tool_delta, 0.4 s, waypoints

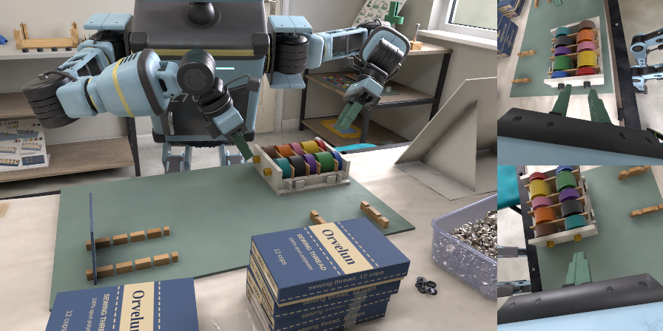R 4 356 798, 47 87 17, 34 0 -94, 0. L 245 348 962, -52 74 -42, -14 41 90, 32. Base. Camera 454, 1 44 90, 100 -2 0

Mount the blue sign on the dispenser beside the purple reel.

L500500500500500500500 B500500532
